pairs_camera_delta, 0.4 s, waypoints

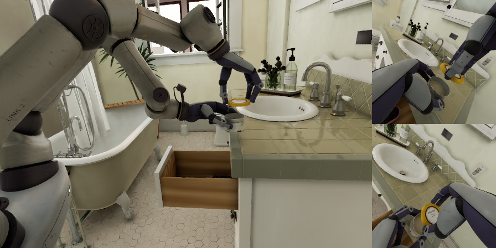R 162 -80 687, 8 93 36, 97 -15 18, 63, tips 18 13 137, 26 91 138, 5 94 138, -15 85 134. L 151 -9 712, 82 47 -34, -52 35 -78, 55, tips 16 -16 137, 26 -88 138, 5 -87 137, -11 -28 71. Camera 527, -7 -94 -33

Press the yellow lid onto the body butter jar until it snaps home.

R: position x=-1 y=+2 z=+1 rotation rx=+0.0 ry=-0.7 rz=-0.3 grip=-14 thumb thumb_x=+0 thumb_y=+22 thumb_z=-3 index index_x=-1 index_y=-14 index_z=-1 middle middle_x=+0 middle_y=-8 middle_z=-1 ring ring_x=+0 ring_y=-2 ring_z=+0 | L: position x=+0 y=+0 z=+0 rotation rx=+0.2 ry=+0.2 rz=-0.4 grip=-15 thumb thumb_x=+4 thumb_y=-40 thumb_z=-11 index index_x=-2 index_y=+21 index_z=-4 middle middle_x=+0 middle_y=+20 middle_z=-6 ring ring_x=+0 ring_y=+0 ring_z=+0
